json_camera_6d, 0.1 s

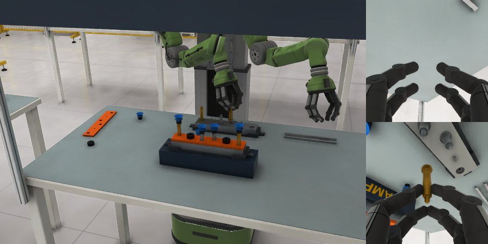R 198 -60 1518, 26 97 0, 86 -23 45, 7, tips 18 -11 147, 18 12 147, -18 6 145, -18 -5 145. L 503 -16 1358, 11 99 0, 98 -11 16, 25, tips 18 21 147, 18 -20 147, -18 -21 147, -18 21 147. Base. Camera 726, -3 -91 -42
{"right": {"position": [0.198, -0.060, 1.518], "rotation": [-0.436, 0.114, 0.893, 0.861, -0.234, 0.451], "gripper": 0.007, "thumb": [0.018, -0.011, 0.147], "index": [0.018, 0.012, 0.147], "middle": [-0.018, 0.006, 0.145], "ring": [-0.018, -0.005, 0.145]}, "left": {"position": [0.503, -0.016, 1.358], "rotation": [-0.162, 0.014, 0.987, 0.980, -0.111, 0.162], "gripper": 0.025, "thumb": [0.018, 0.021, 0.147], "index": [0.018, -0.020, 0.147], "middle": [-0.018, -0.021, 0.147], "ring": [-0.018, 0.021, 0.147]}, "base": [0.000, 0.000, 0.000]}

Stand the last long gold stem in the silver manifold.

{"right": {"position": [0.253, -0.063, 1.524], "rotation": [-0.514, 0.143, 0.846, 0.799, -0.279, 0.533], "gripper": 0.000, "thumb": [0.018, 0.004, 0.140], "index": [0.018, -0.010, 0.136], "middle": [-0.018, -0.011, 0.136], "ring": [-0.018, 0.012, 0.136]}, "left": {"position": [0.503, -0.015, 1.358], "rotation": [-0.162, 0.014, 0.987, 0.981, -0.110, 0.162], "gripper": 0.025, "thumb": [0.018, 0.021, 0.147], "index": [0.018, -0.021, 0.147], "middle": [-0.018, -0.021, 0.147], "ring": [-0.018, 0.021, 0.147]}, "base": [0.000, 0.000, 0.000]}
